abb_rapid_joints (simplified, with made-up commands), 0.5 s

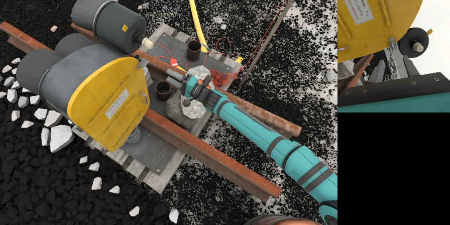R joints -22 32 88 -41 -38 128, 1005 482 882, 70 72 1, 4 -4 100, 50. Camera 512 579 1743, 36 -7 -93, -20 -98 -1
MoveAbsJ [-22.2,31.8,88.2,-40.8,-38.0,127.5], v10, fine, tool0;
g_MoveTo 49.6;

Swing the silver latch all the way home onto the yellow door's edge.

MoveAbsJ [-21.7,30.5,90.4,-41.0,-38.8,127.3], v40, fine, tool0;
